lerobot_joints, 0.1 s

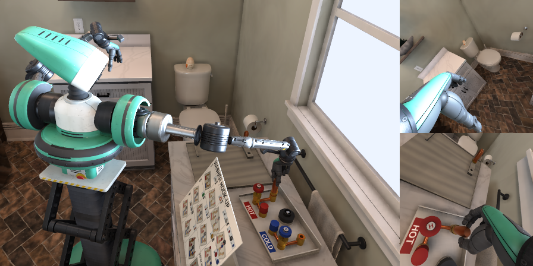R joints 79 97 -103 44 131 -66 -73, 201 -776 926, -30 -6 -95, 94 15 -31, 30, tips 15 24 124, 23 69 125, 6 69 125, -10 41 65, -22 39 60. L joints 93 32 -56 105 62 -108 59, 489 82 1237, 0 0 -100, -100 0 0, 96, tips 15 12 123, 21 -106 124, 4 -106 125, -13 -107 122, -28 -104 102. Torso joints 313. Base. Camera -918 -646 1884, 81 16 -56, 22 -97 4
{"right_j1.pos": 78.6, "right_j2.pos": 97.5, "right_j3.pos": -102.8, "right_j4.pos": 43.9, "right_j5.pos": 130.8, "right_j6.pos": -65.7, "right_j7.pos": -73.3, "right_grip.pos": 31, "right_thumb_x.pos": 14.6, "right_thumb_y.pos": 24.3, "right_thumb_z.pos": 124.0, "right_index_x.pos": 23.4, "right_index_y.pos": 68.8, "right_index_z.pos": 125.1, "right_middle_x.pos": 6.5, "right_middle_y.pos": 69.2, "right_middle_z.pos": 125.2, "right_ring_x.pos": -10.2, "right_ring_y.pos": 40.8, "right_ring_z.pos": 65.0, "right_little_x.pos": -21.6, "right_little_y.pos": 39.0, "right_little_z.pos": 59.5, "left_j1.pos": 93.2, "left_j2.pos": 31.9, "left_j3.pos": -55.9, "left_j4.pos": 104.5, "left_j5.pos": 61.9, "left_j6.pos": -107.8, "left_j7.pos": 58.8, "left_grip.pos": 100, "left_thumb_x.pos": 15.1, "left_thumb_y.pos": 12.0, "left_thumb_z.pos": 123.1, "left_index_x.pos": 21.1, "left_index_y.pos": -105.7, "left_index_z.pos": 124.2, "left_middle_x.pos": 4.0, "left_middle_y.pos": -106.2, "left_middle_z.pos": 125.3, "left_ring_x.pos": -12.5, "left_ring_y.pos": -106.9, "left_ring_z.pos": 121.6, "left_little_x.pos": -28.1, "left_little_y.pos": -104.4, "left_little_z.pos": 102.2, "t1.pos": 313.0, "forward.pos": 0.0, "left.pos": 0.0, "turn_left.pos": 0.0}

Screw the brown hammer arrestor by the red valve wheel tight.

{"right_j1.pos": 78.5, "right_j2.pos": 93.3, "right_j3.pos": -104.6, "right_j4.pos": 36.7, "right_j5.pos": 134.7, "right_j6.pos": -72.5, "right_j7.pos": -91.0, "right_grip.pos": 23, "right_thumb_x.pos": 14.6, "right_thumb_y.pos": 28.1, "right_thumb_z.pos": 124.0, "right_index_x.pos": 23.4, "right_index_y.pos": 64.9, "right_index_z.pos": 125.1, "right_middle_x.pos": 5.9, "right_middle_y.pos": 64.5, "right_middle_z.pos": 125.2, "right_ring_x.pos": -10.2, "right_ring_y.pos": 40.0, "right_ring_z.pos": 66.6, "right_little_x.pos": -20.8, "right_little_y.pos": 38.6, "right_little_z.pos": 59.3, "left_j1.pos": 93.3, "left_j2.pos": 31.9, "left_j3.pos": -55.9, "left_j4.pos": 104.6, "left_j5.pos": 61.9, "left_j6.pos": -107.8, "left_j7.pos": 58.8, "left_grip.pos": 100, "left_thumb_x.pos": 15.1, "left_thumb_y.pos": 12.0, "left_thumb_z.pos": 123.1, "left_index_x.pos": 21.1, "left_index_y.pos": -105.7, "left_index_z.pos": 124.2, "left_middle_x.pos": 4.0, "left_middle_y.pos": -106.2, "left_middle_z.pos": 125.3, "left_ring_x.pos": -12.5, "left_ring_y.pos": -106.9, "left_ring_z.pos": 121.6, "left_little_x.pos": -28.1, "left_little_y.pos": -104.4, "left_little_z.pos": 102.2, "t1.pos": 313.0, "forward.pos": 0.1, "left.pos": 0.0, "turn_left.pos": 0.0}
